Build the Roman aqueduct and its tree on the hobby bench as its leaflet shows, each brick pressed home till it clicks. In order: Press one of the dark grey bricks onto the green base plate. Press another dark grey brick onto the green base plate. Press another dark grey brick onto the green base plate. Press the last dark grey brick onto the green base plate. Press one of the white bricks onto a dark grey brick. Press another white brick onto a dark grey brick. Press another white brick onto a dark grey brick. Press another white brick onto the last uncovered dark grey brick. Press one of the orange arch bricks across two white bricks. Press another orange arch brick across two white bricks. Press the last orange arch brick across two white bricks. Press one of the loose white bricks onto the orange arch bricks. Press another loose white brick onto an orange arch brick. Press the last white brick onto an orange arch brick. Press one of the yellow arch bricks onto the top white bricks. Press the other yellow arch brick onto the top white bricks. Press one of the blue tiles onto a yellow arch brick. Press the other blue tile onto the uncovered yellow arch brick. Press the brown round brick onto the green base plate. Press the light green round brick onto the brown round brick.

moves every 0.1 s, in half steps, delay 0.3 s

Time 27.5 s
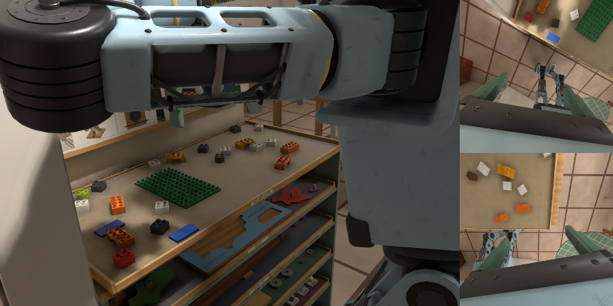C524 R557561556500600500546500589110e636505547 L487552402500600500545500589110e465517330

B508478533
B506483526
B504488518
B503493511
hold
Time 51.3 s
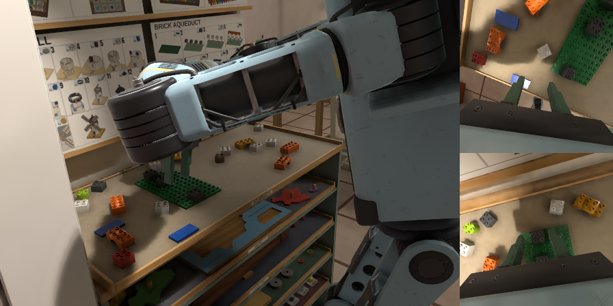C524 R438611500471592526567500574048e520551525 L464602445484599497549510586047e475542370

R506474496477500474500 L433502491504474524500
R506472496481500480500 L435502492507474523500
R505474498487500485500 L435502492507476523500
R503482499 L433500493509476524500e500500504
L435500492511476525500
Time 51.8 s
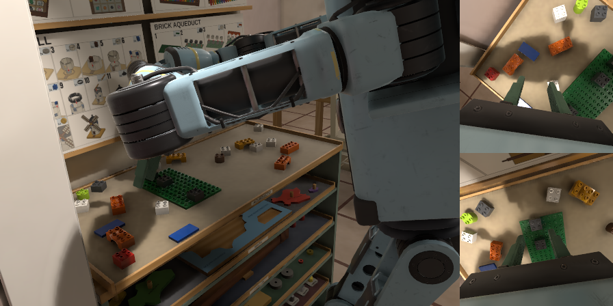C524 R439604499495600504568500574048e516545520 L446603442464593493522515596047e474541370

R500500500500500500500 L433500491511476525500
L433502491511476523500
L431500492511478523500
L429500492511482520500
L443500494508490512500e499498511
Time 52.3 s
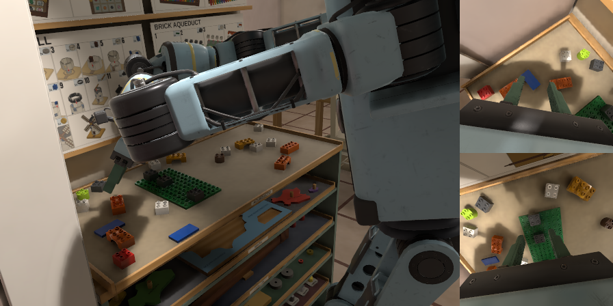C524 R440601498500600500568500574048e515542518 L427603440446583491496509600047e475543372

L460500495504496506500
L478500496
hold
hold
hold
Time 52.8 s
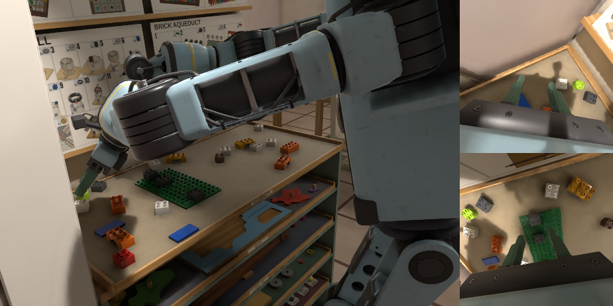C524 R440601498500600500568500574048e515542518 L412603438437576489484501599047e475544374

B500500499
B500500489
B500499472
B500499456
B500498445
B500498442
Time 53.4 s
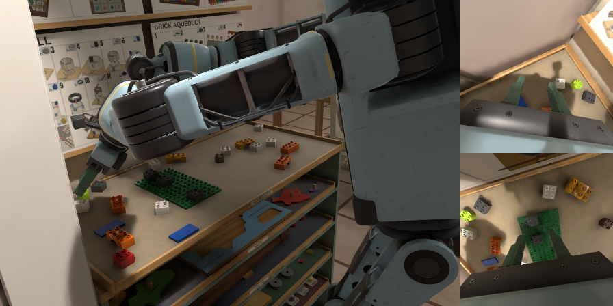C524 R442601501500600500569500572048e516542519 L412603442436577491486501599047e474544376

B500499447
B500499460
B500499478
hold
hold
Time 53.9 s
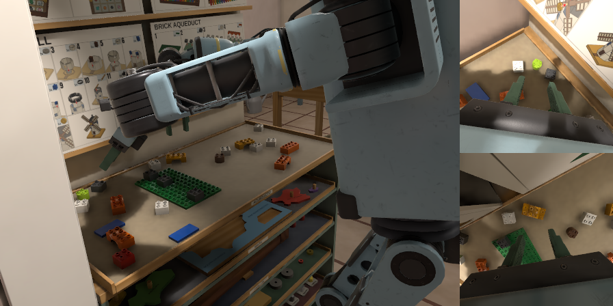C524 R458601529500600500582500557048e534542530 L417603476436577503506501600047e465544398

hold
hold
hold
R525504512498504499500 L489516510
R553510524496508500500 L476534520
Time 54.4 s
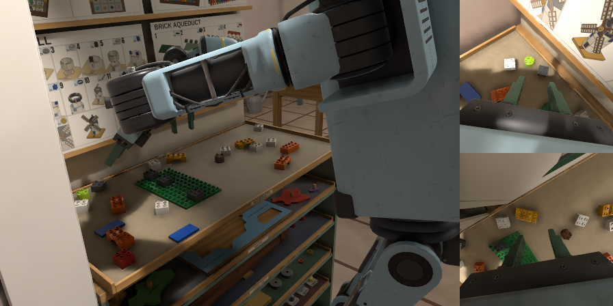C524 R460601531500600500583500555048e537542532 L418603479436577505509501600047e464544402

R575518537491518500500 L472546527
R587518540488528501500 L469544530500502500500
R594518541484532501500 L474538523
R594518539482534501500 L482526516
R596518540483534499500 L490514508
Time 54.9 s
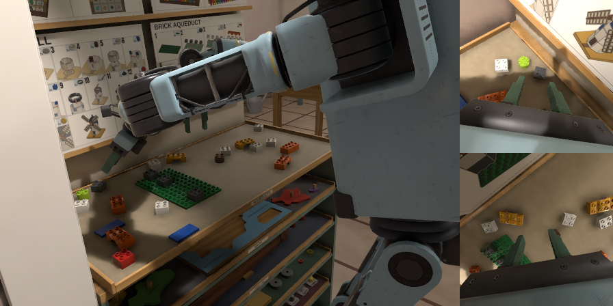C524 R473604537499600496589503546048e547547544 L413611484436577505509501600047e466547408

R595518542484534497500
R594516541483534494500
R592516540483532494500
R592518540483532494500
R592518540483532494500
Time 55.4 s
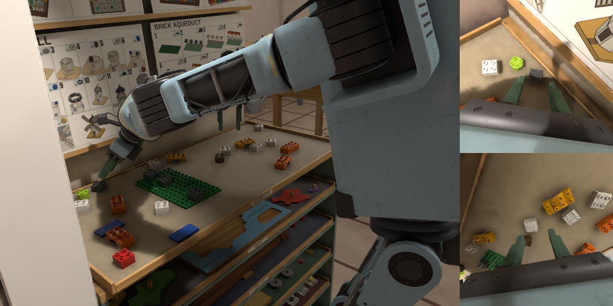C524 R499609548496598482599507515048e575554561 L409616487436577505509501600047e470550415

R588516538485526493500
R580514537487520494500
R562512528493512497500
R542508519
R520504509 L500500500
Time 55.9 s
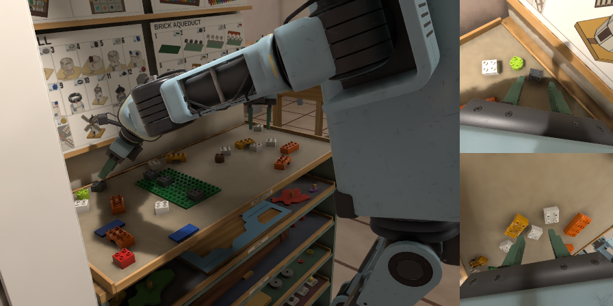C524 R524613559494595468599502486048e601554568 L409616487436577505509501600047e470550415

R505502503
hold
hold
L487512499
L474524499500502500500
L467534500
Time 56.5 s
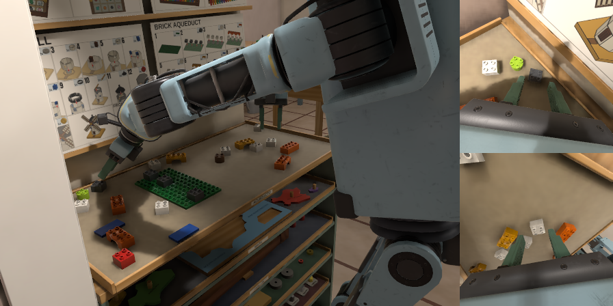C524 R531615563494594467598501483048e610552569 L409616487436577505509501600047e470550415

L468534503
L477528503
L484520501
hold
hold
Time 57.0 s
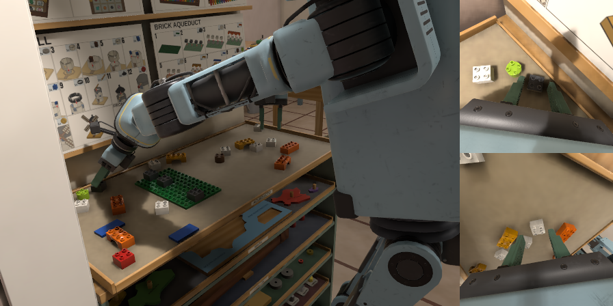C524 R531615563494594467598500483048e610552569 L403622487436577506510501599047e475553421

hold
L500500500500502500460
L500500500500502500460
L500500500500500500460
L500500500500500500467
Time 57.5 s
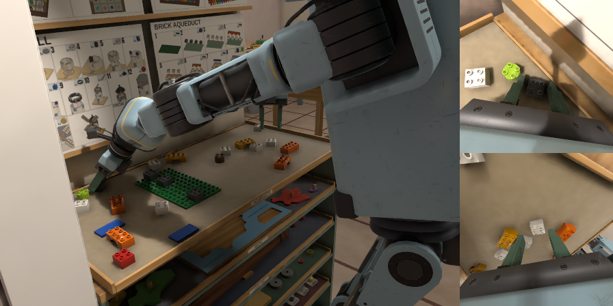C524 R531615563494594467598501483048e610552569 L401625487436577506510501599047e478554425

L502498501
L516484499
L533468495e462482448
L550466492501508498500
L564474490500518496500
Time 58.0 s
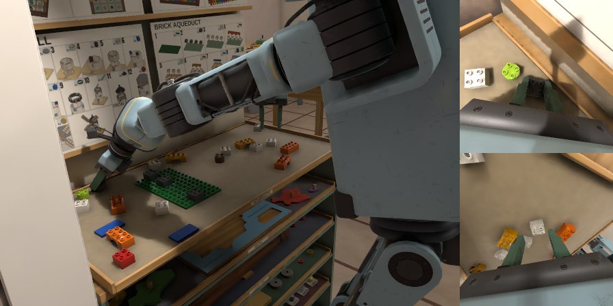C524 R531615563494594467598501483048e610552569 L401625487436577506511501599031e477554425

L573478490497522497500
L585480488497528497500e475486434
L594486486499534497500e478488433
L600494484499536497500e485494438
L602500485499536497500e490500445
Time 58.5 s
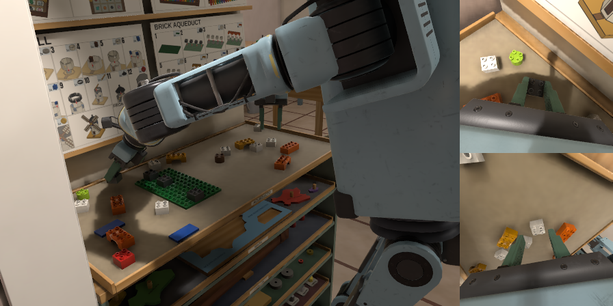C524 R531615563494594467598501483048e610552569 L416617485438578513522501598031e467550407

L602500485500538500500e494500451
R500500500500502500500 L602502485501536503500e497504459
R500500500 L594506486501530503500e501508470
L583512487501522503500e505514480
L553520491502512501500e506516492
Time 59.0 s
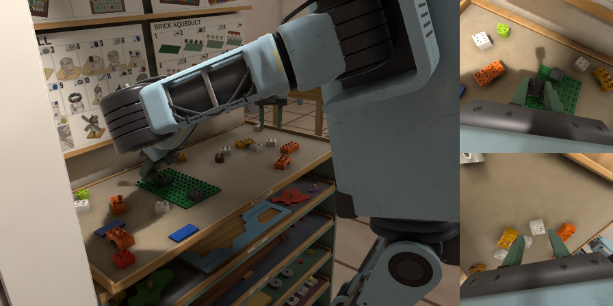C524 R531615563494594467598501483048e610552569 L442615482447578532553501585031e464549391

L528526495
L512516499
hold
hold
hold
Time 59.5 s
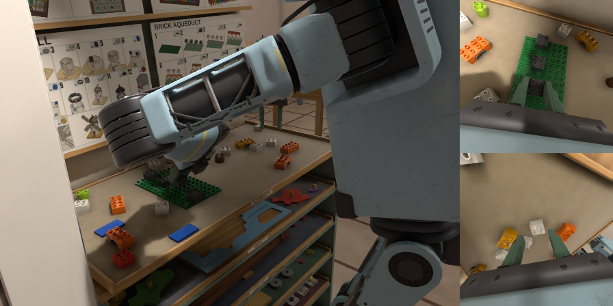C524 R531615563493594467598500482048e610552569 L461619479452577542567501574031e465552386

L499508497500500509500
L497516497499500517500
L499516497500500513500
L498512499
L497508503
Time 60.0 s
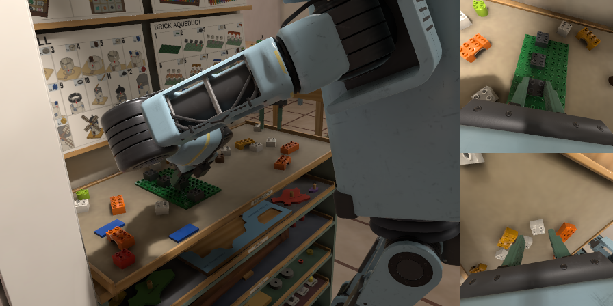C524 R531615563493594467598501482048e610552569 L461620478449575542567504574031e465554386

L493506506
L490506502
L489506495499500497500
L490508493500500491500
L492510494500500487500
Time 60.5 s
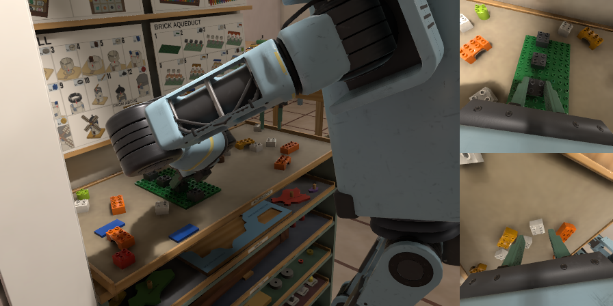C524 R531615563493594467598501482048e610552569 L460622479446573542567507574031e466556387

L493516497499498488500
L495526497
L495524496498500499500
hold
hold
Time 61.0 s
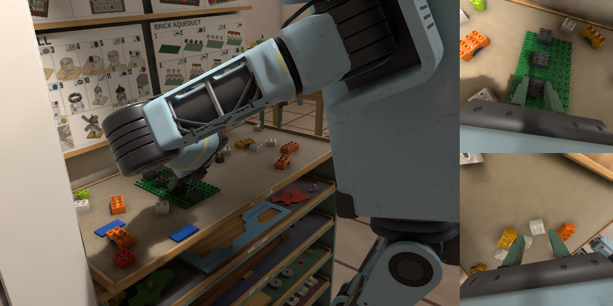C524 R531615563493594467598501482048e610552569 L459623478452576543567501574031e466555385

hold
R500524491 L498512499498500499500
R500548480 L500502500500500500500e497496505
R498550479 L502500501
R497536488
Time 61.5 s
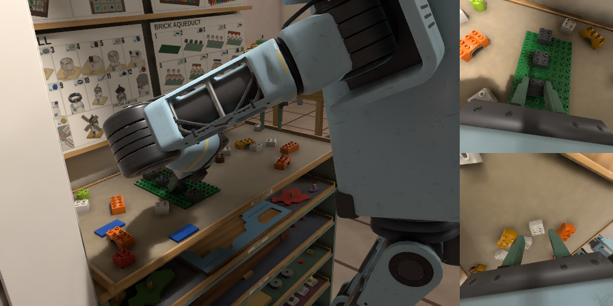C524 R532615563493594467598501482048e610552569 L459623478451576543567501574031e466555385

R499520493
hold
hold
R500500500500500500460 L500500500500500500517
R500500500500500500460
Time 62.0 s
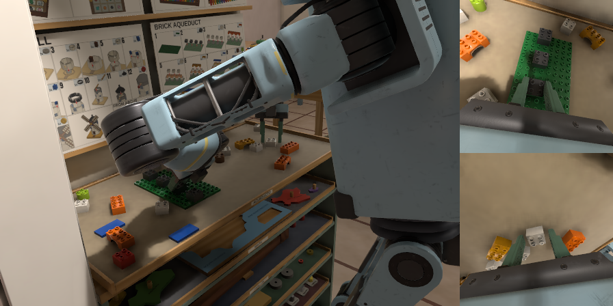C524 R531625559493594467598501482048e610556567 L459623478451576543567501574031e465555385

R500502500500500500461
hold
R500496500 L500498500
R498474499 L498476499
R489450495 L496452494
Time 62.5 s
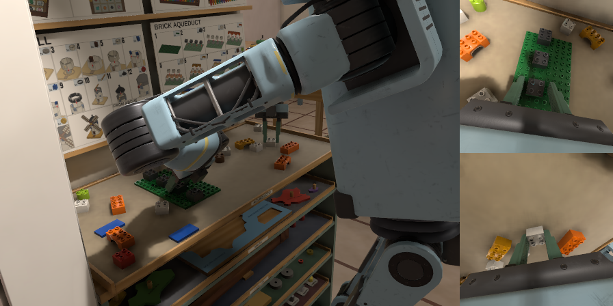C524 R531625559493594467598501482031e610556567 L459623478451576544567501574048e465555385

R467446472500504500500 L484438473
R445454442500510500500 L468436450e486448441
R433470425501514498500 L456444433e489446424
R429484421501516498500 L453454425499502497500e497452415
R429494419500518500500 L456468427e505462417
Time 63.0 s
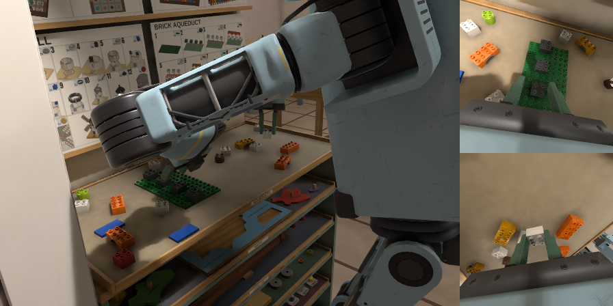C524 R526616555492594467598501479031e608554568 L457612474451576543567501574048e464550381

R429492421501518503500 L459468437e511464428
R429496419500518500500 L468478450
R429498419500520500500 L478488466
R429498419500520500500 L488496483
R429496421499518502500 L495498496
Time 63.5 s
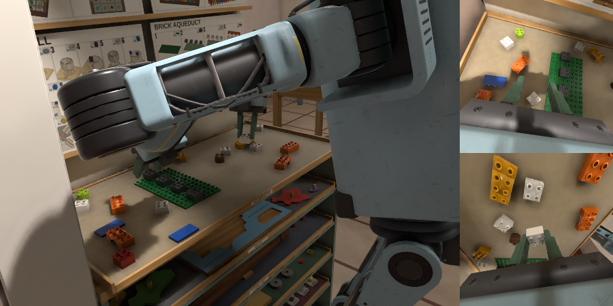C524 R507612533487594469593501464031e592560564 L445601455453576544568500574048e464537360

R429496421499518502500
R429498419500518500500
R429496419502518501500e427514442
R429496419499518502500
R430496417499518502500
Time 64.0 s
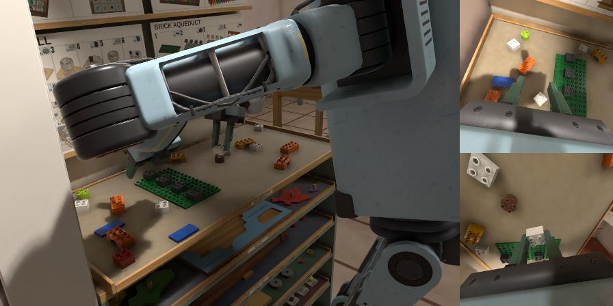C524 R487611510482594471585500448031e572564553 L443600452453577544568500574048e465535355

R429496421499518502500
R434504423499514502500
R443510432499508502500
R461516456
R480524477
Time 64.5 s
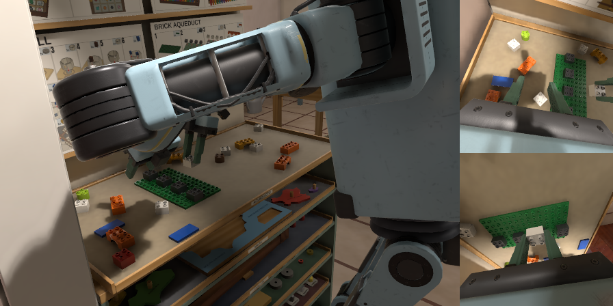C524 R468610487478594474575500434031e552566535 L443600452453577544568500574048e465535355

R493518492
hold
hold
hold
R501512498500500491500
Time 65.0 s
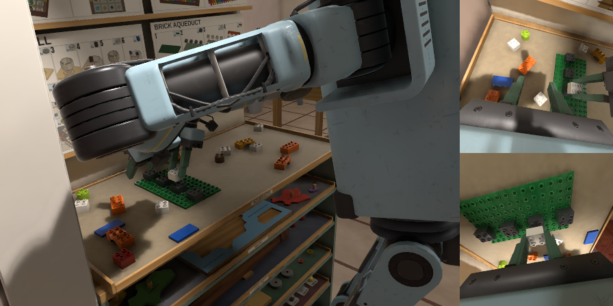C524 R460614479476594475574500432031e544565524 L443600452453577544568500574048e465535355

R502522496501500483500
R499520497501502487500
R501514498
R505508498
R509504495
R510504498
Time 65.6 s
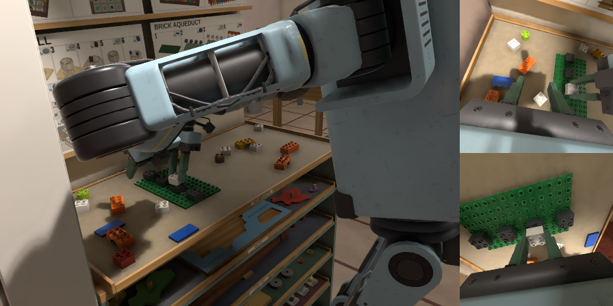C524 R460618478484595475573495432031e541563520 L443600452453577544568500574048e465535355

R510504502500498500500
R508506506498498508500
R506508505500500515500
R505516504
R503526503
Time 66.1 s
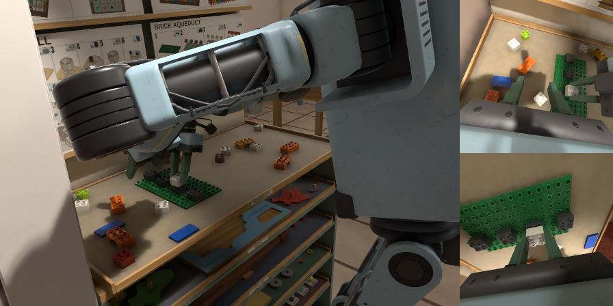C524 R462618478483595475573495432031e542565521 L443600452453577544568500574048e465535355

R503526503
hold
hold
hold
R501512503500500500500
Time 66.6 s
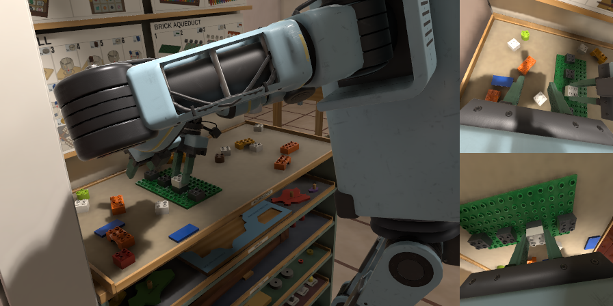C524 R462619478476594474574500432031e546567524 L443600452453576544568500574048e465535355

R501504503500500500516
R502502501
R500500500
hold
R500494500 L500502504
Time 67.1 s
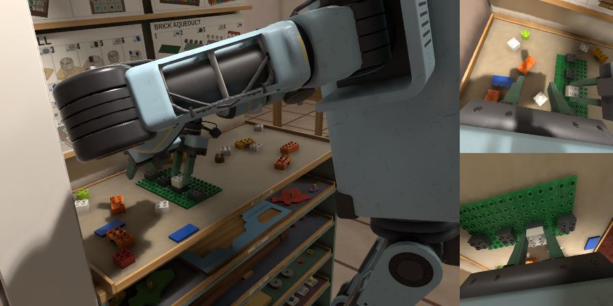C524 R462619478476594474574500432042e546567524 L443600452453577543568500574048e465536355

R501474503 L497508525498502499500
R504452511 L494512550496504498500
R517450539503498499500e513488534 L494518574495508497500
R535462571506496496500 L495524592494514495500
R545480589511494496500 L494526599492518494500e487500600
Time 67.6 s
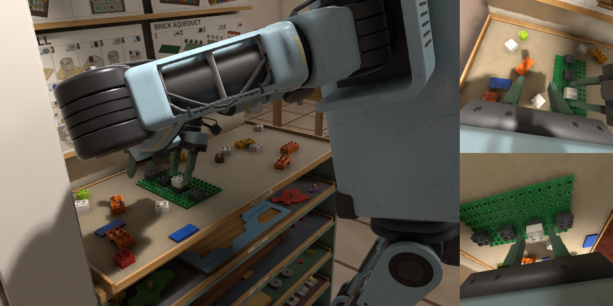C524 R462615478475593474574501432047e546567525 L443601456453577543569500573048e464536357

R548496597516492494500 L493524600492518494500e493498602
R550506598517490492500 L492524598492518494500e499502603
R551510596518488490500 L493526596492518494500e506508602
R548506597518488490500 L492522598494518495500e515508602
R546506596518490490500 L492522598495516496500e524510601
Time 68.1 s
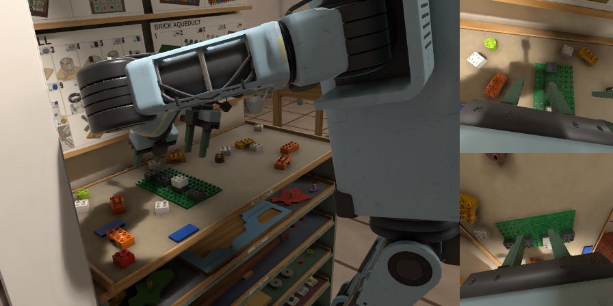C524 R473608500480596483577505437047e553563539 L440607482464582544578502562048e460537382

R548508597518490490500 L493522592495514496500
R549510595518490490500 L494520581495512497500
R550508598518488489500 L496514562498508499500
R549506595517488488500 L498512539
R549506595516490490500 L496508518
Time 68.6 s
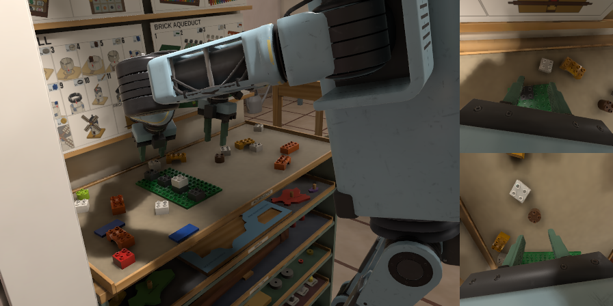C524 R486610527489599498584508446047e564559552 L438613508475587543587501549048e465540410

R549508595516490490500
R548506597517490488500
R548506597517490488500
R548506597517490488500
R550506598517490488500
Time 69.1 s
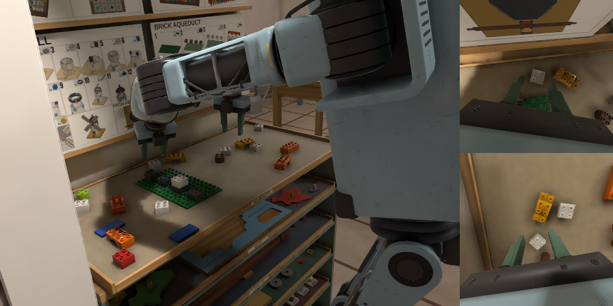C524 R500612554499599513590507457047e575554561 L437615516476587543588501547048e471543422

R548506597516490490500
R547506594514490489500
R545504589510492492500
R539504577507496494500
R530504560
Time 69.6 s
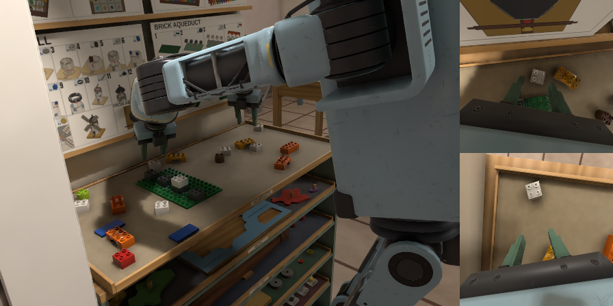C524 R513614581507596528594503466047e584549567 L437615516476587543588501547048e471543422

R519502540
R511500520
hold
hold
hold
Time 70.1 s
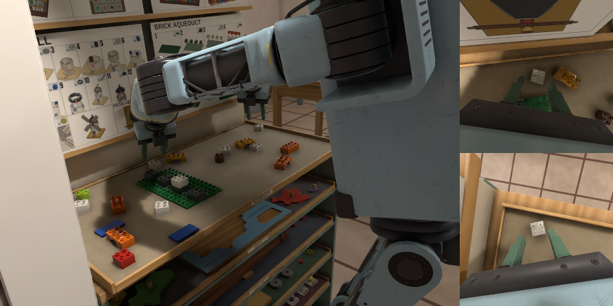C524 R522615598510594533595500469047e590547569 L437615516476587543588501547048e471543422

hold
R498502499
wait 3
L498524514500502500500
L493546530
R500502500 L493548530
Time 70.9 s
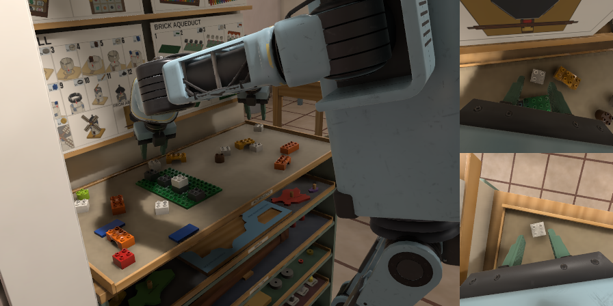C524 R521615598510594533595500469047e590547569 L437615516476587543588501547048e471543422

L492534523
L495520511
hold
L498500499500500500500
L501500498500500500460
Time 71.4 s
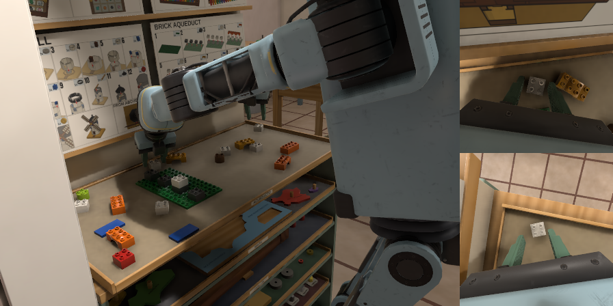C524 R521615598510594533595500469047e590547569 L436625521477587544589501546048e480550432

R500500500 L502502501500500500460
L500500500500500500460
L500500500500500500466
L499496497
L503480495
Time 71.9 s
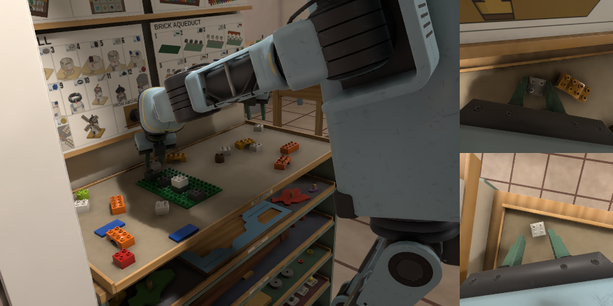C524 R521615598510594533595500469047e590547569 L436625521477587544589501546031e481551433

L504460486500498500500
L505448474498486499500e453456454
L506452459499476497500e454452452
L504464449499470497500e460462449
L503476440498468499500e465474447
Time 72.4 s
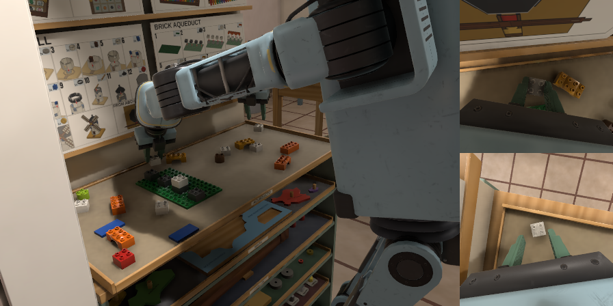C524 R521615598510594533595501469047e590547569 L436619519475587543587501549031e477548429

L503492435500470500500e472484450
L499500440502474501500
L501516461500484500500
L501528483
L500518496
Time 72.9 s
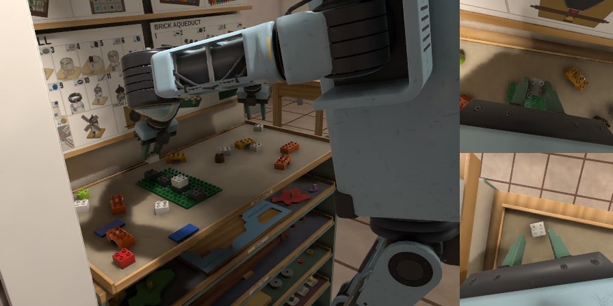C524 R521615598510594533595501469047e590547569 L437612504464587535571501571031e466538414

L500504500
hold
hold
L504504500500498509500
L507508499500498515500
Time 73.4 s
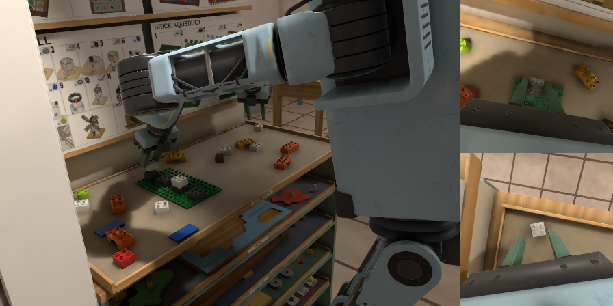C524 R521615598510594533595500469047e590546569 L437616500463587533567501574031e465540411

L507512499499500511500
L503510499500500504500
L495508502
L491504505
L491504500
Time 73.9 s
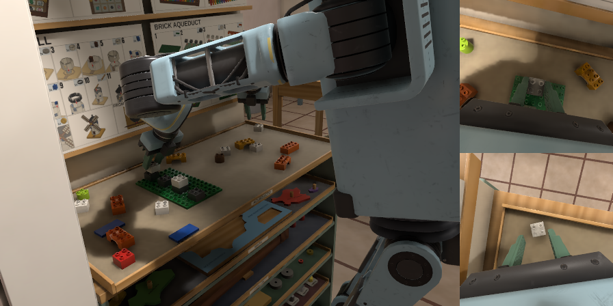C524 R521615598510594533595500469047e590546569 L438617500456584532567506574031e466541411

L491504496
L490506493500500491500
L492508494500500485500
L494518495501500489500
L497524497
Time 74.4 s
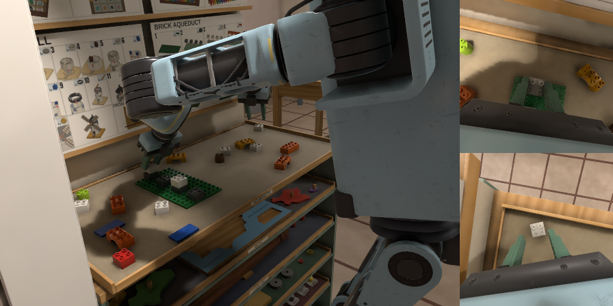C524 R522615598510594533595500469047e590546569 L437618500457584533567505574031e466542412

L497524497
hold
hold
hold
R503524508 L499510497
